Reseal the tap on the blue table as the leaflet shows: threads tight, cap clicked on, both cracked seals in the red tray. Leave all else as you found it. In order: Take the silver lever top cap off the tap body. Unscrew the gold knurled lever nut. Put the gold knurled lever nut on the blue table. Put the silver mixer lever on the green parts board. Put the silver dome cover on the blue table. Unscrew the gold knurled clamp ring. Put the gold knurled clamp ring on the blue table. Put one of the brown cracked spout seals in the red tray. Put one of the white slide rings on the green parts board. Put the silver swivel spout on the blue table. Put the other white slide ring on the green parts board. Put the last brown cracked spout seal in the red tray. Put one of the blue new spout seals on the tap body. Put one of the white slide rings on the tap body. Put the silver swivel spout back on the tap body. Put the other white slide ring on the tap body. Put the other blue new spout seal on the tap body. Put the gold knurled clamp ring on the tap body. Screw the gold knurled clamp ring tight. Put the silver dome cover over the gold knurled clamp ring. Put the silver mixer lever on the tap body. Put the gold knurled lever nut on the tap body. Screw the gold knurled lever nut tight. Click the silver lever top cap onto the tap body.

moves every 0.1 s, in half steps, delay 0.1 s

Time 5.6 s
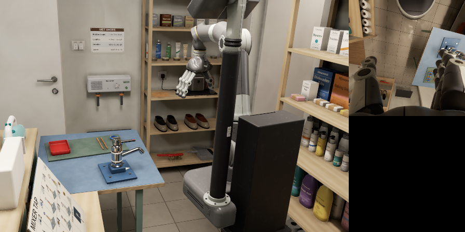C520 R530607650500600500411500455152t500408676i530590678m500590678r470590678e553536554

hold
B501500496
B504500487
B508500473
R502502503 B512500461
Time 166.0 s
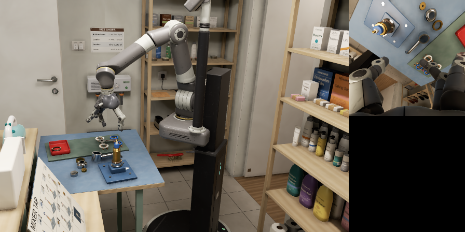C520 R424655644506599512416499554079t500442676i530622660m500544678r470621660e500538669

R541504401507576492500t500509500
R532504422505560493500t500500499m500498500
R522504449502542495500t500503499i500501499m500493499r500502499
R511502475500522496500t500505500i500503497m500499500r500504496
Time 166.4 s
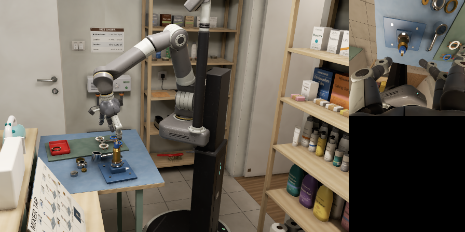C520 R433655624517598512453497588070t500449676i530622660m500542678r470621660e500543657

Rt500505500m500501500
Rt500505500
Rt500501500m500499500r500501500
R501504502t500503500i500505496m500501500
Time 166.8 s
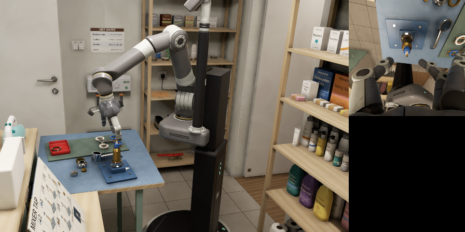C520 R434655622519598510459498591064t500454676i530621661m500541678r470624657e499544655

R501528502t500502500
R501556502
R500578500i500501499
R500592500r500501499
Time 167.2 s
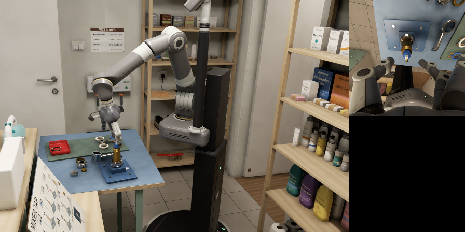C520 R434664622519598510459499591063t500455676i530625657m500542678r470624657e498545652

R501598502499500503500e477532455
R499596503e477536455
R500578500
R500556500
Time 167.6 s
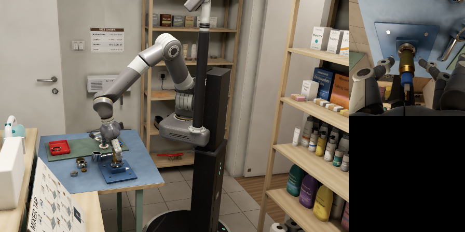C520 R434686623519598511458498591063t500455676i530625657m500542678r470625657e492553642

R501528502
R501508502
hold
Rt500504500m500496500
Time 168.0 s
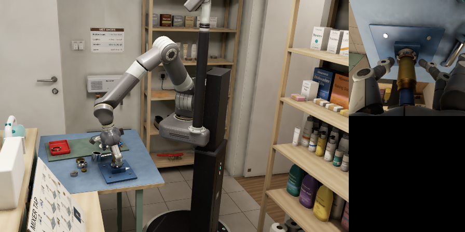C520 R434691623519598510459498591063t500455676i530625657m500542678r470625656e489556639

Rt500505500m500495500
hold
Rt500505500m500495500
Rt500505500m500495500
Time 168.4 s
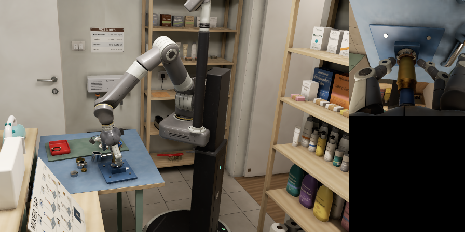C520 R434691623518598510459498591055t500459676i530625657m500538678r470625656e489556639

Rt500505500m500495500
Rt500505500m500495500
Rt500501500m500498500r500499501
Rt500503499i500496503m500493498r500495504
Rt500504499i500493506m500492498r500493506
Rt500505499i500493506m500492498r500493506
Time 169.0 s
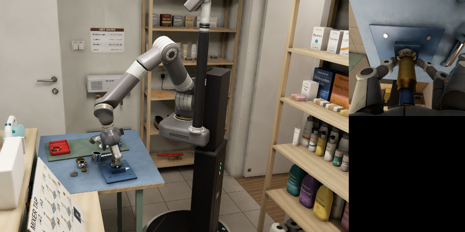C520 R434691623518598510459498591048t500463676i530624658m500534678r470624658e489556639

Ri500492506r500492506
Ri500492506r500492506
Ri500492506r500492506
Rt500505499i500492505r500492505
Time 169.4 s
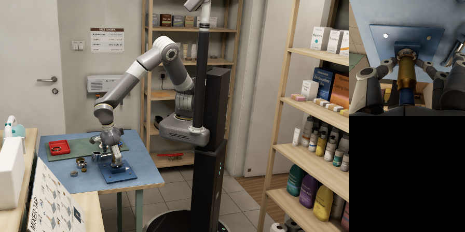C520 R434691623518598510459498591047t500463676i530614665m500533678r470614665e489556639

R500496500i500492505r500492505
R500478500
R500458500i500494503r500494504
R501444502
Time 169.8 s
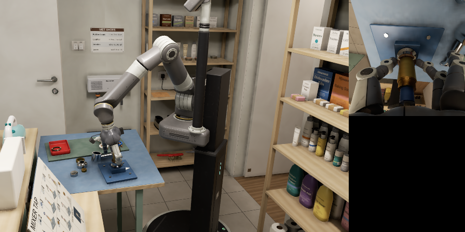C520 R434689623519598510459498591047t500463676i530606671m500533678r470606671e490555640

R500438500
R500438500i500498501r500499500
R500438500
R500438500
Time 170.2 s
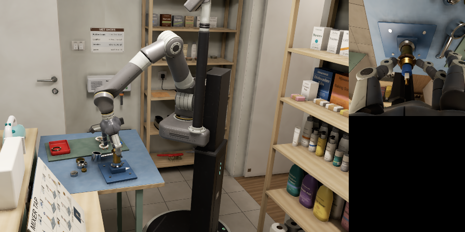C520 R434676623518598510459498591047t500463676i530601673m500533678r470601674e495549646

R498438501r500499500
R498438501
R497440502
R478446515
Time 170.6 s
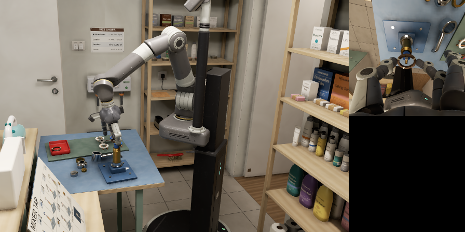C520 R434662623518598510459498591047t500463676i530600674m500533678r470600674e498545653

R455456530
R430478547e467512491
R415498557e452524481
R410510560
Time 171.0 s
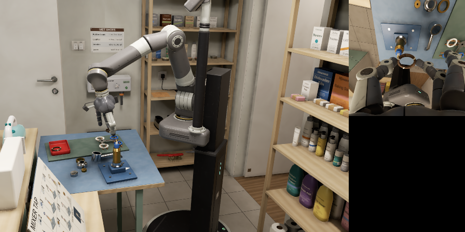C520 R424652629518598510459498591047t500463676i530600674m500533678r470600674e496545655

R406514562
R408520561
R412528559
R415538557
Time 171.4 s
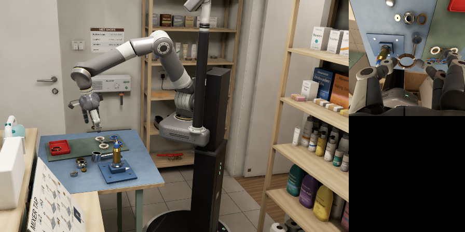C520 R403655642519598510459499591047t500463676i530600674m500533678r470600674e481552652

R417544556
R417548556
R417550556
R419550555
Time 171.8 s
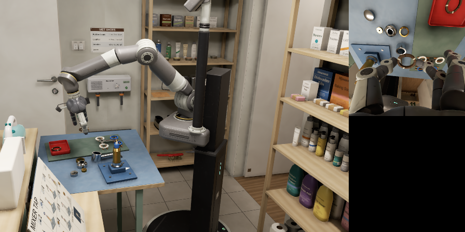C520 R384665655520598510459499591047t500463676i530600674m500533678r470600674e464564653

R418550553e430568519
R418550553e430574523
R418550553
R420550554
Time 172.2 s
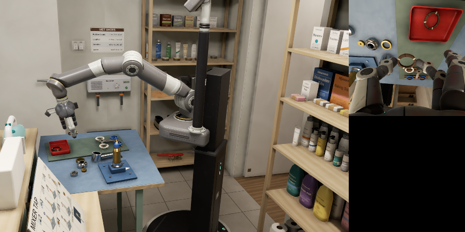C520 R366676667520597510459499591047t500463676i530600674m500533678r470600674e447580657

R426548551
R439538539
R456524525
R479510512
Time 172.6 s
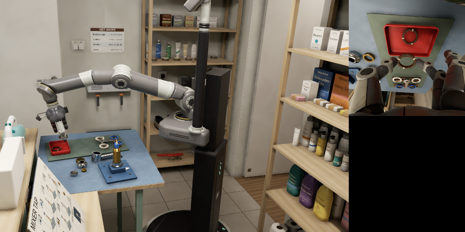C520 R350686678520597510459499591047t500463676i530600674m500533678r470600674e433599668

hold
R499498498
hold
R499504498
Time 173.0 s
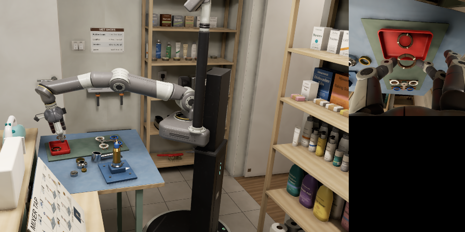C520 R347687680519598510459498591047t500463676i530600674m500533678r470600674e431602670

R502528499
R502552499
R500558500499500498500
R501550502t500504499m500495499
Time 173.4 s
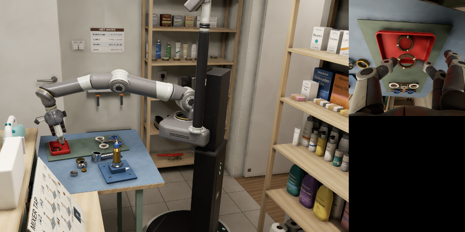C520 R347693680519598510459498591047t500463676i530600674m500533678r470600674e431605670

R500528500t500501500m500498500
Rt500499500m500501500
R500498500t500498500m500502500
Rt500496500m500503500
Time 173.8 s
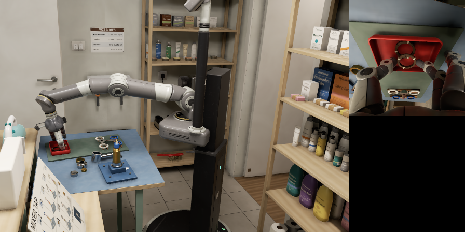C520 R347700680519598510459499591048t500463676i530600674m500534678r470600674e430609670

Rt500495500m500504500
Rt500497500i500504498m500504500r500504498
Rt500498500i500514492r500514492
Ri500516490m500502500r500519488
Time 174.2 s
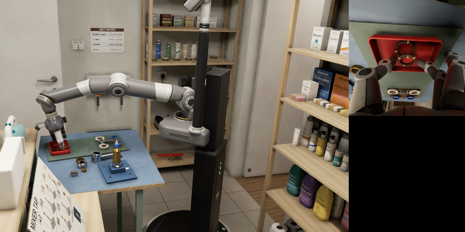C520 R347700680519598510459499591056t500459676i530601673m500538678r470600673e430608670

R500500500i500516489r500517488
Ri500512491r500512491
Ri500508493r500507494
Ri500505496
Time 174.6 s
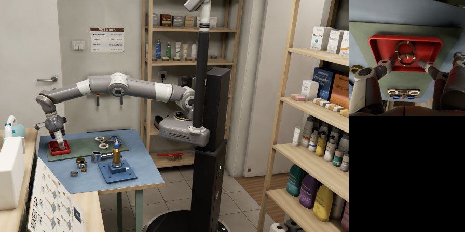C520 R347700680519598510459499591058t500458676i530619661m500539678r470620661e430609670

R500494500r500501499
R500470500
R504446503500502500500t500497500m500503500r500503497
R525438516499512503500r500504496
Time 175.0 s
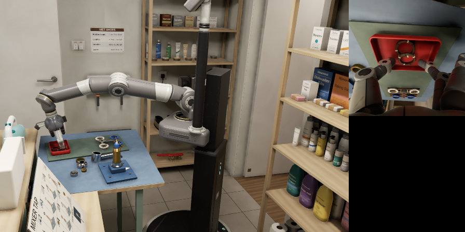C520 R347698680519598510459499591058t500458676i530625657m500540678r470621660e430607670

R547446531497522504500m500502500
R564468540498530505500t500499500
R570492543500532504500e543422483
R574500546500534504500e542432485
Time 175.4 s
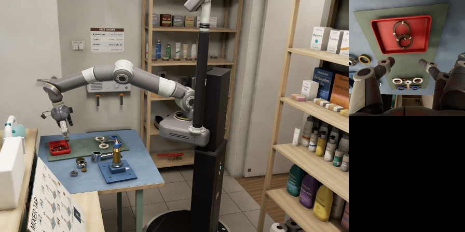C520 R356687686517598506473499596062t500456676i530624657m500542678r470621660e437588668

R584500551499540507500e548430491
R595500559499544507500
R600502563501546506500
R601502560502548508500
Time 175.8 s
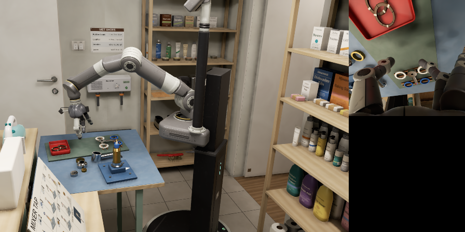C520 R375687697512599501504499600062t500456676i530624657m500542678r470621660e448572666

R601502560504548507500
R603500561504548507500
R601502560506546506500
R593502555505542504500
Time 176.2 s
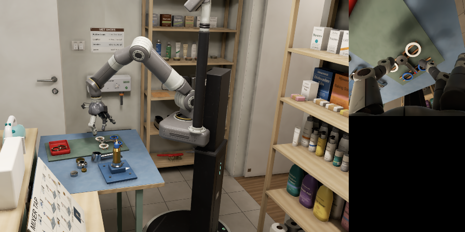C520 R397688711505600499541499591062t500456676i530624657m500542678r470621660e460560668

R572502542505534504500e526480497
R546502529504522503500e515490494
R521500513503510498500e504498495
hold
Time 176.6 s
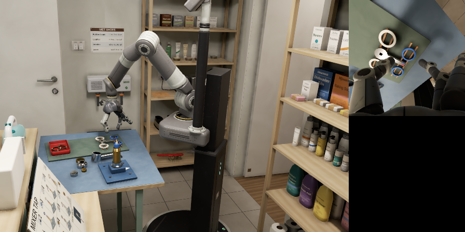C520 R413688721501600501563499578062t500456676i530624657m500542678r470621660e467554669

R500500500502500499500
hold
hold
R498528501
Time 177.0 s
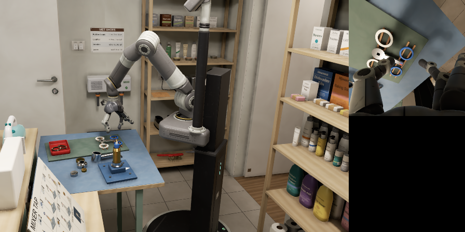C520 R414688721501600502564498577062t500456676i530624657m500542678r470621660e467554668

R498558501
R498564501
R500552500
R503528501
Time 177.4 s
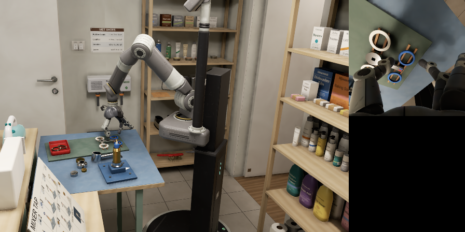C520 R414698721502600502564497577062t500456676i530624657m500542678r470621660e460559669

R500508500
hold
Rt500504500m500496500r500504497
Rt500505500m500495500
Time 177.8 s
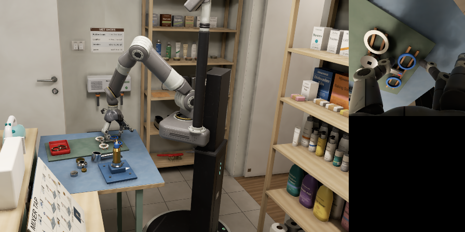C520 R414702721502600502564498577062t500456676i530624657m500542678r470621660e458561669

hold
Rt500505500m500495500
Rt500505500m500495500
Rt500505500m500495500
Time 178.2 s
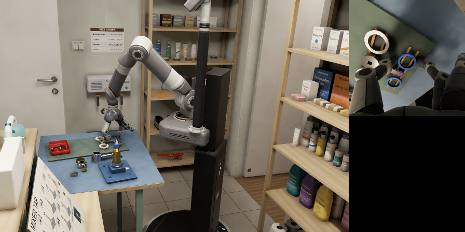C520 R414702721501600502564498577054t500460676i530624657m500537678r470624657e458561669

Rt500505500m500495500
Rt500501500m500499500
Rt500503499i500499501m500496499r500498502
Rt500504499i500496504m500494499r500493506
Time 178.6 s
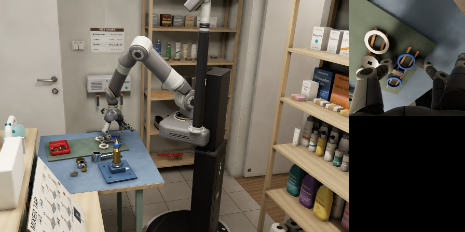C520 R414702721501600502564498577048t500462676i530624657m500533678r470625657e458561669

Rt500505499i500493506
Ri500493506m500494499r500493506
Ri500494505r500493505
Ri500495503
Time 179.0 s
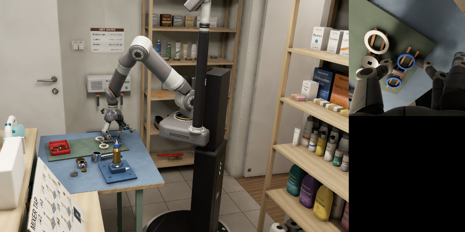C520 R414702721501600502564498577047t500462676i530618663m500532678r470618663e458561669

Ri500497502
R501498502i500498501r500495503
R501488502i500494504r500494504
R500476500
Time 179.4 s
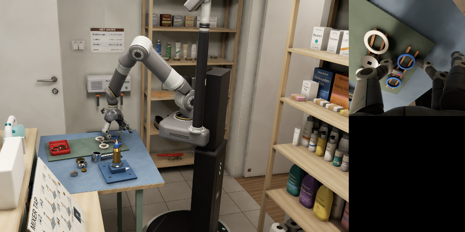C520 R414701721502600502564498577046t500463676i530614666m500532678r470611668e458561669

R499466498
R502462495i500496502r500497501
R506460469500494500500
R512456440500488500500
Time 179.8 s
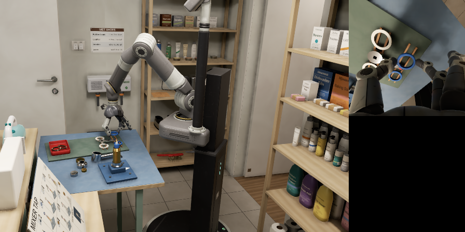C520 R414694720501600502564498577046t500463676i530607670m500532678r470605671e463557668

R518450421500484500500
R517444412499482498500
R517442412499480498500
R517444412499480498500
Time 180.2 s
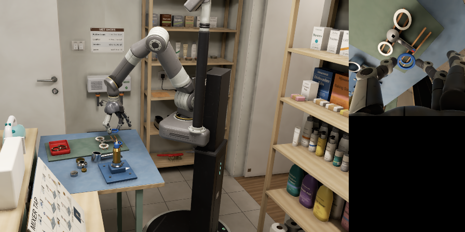C520 R418682702501600502553498585046t500463676i530606670m500532678r470605671e479548663

R518444410499482498500
R518442410499482498500
R518442410499482498500e568476515
R518444410499480498500e559478531
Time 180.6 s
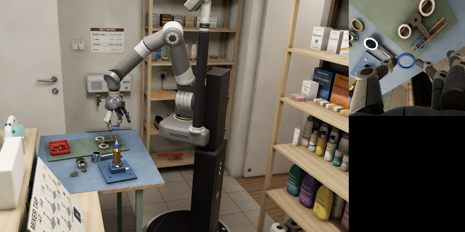C520 R422669682500600502540498592046t500463676i530606670m500532678r470605671e497541665

R517448408499478498500e543476556
R519452407499476498500e528480562
R518462402499468498500e516488544
R520474397497460499500e507496517
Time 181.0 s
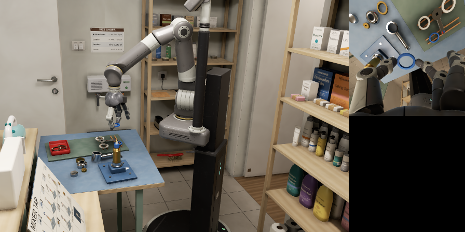C520 R426658662500600502523498597046t500463676i530606670m500532678r470605671e507536675

R519484395497452499500e502502492
R521494394497448499500e497504479
R522500396497448499500e492506470
R519504404497450499500
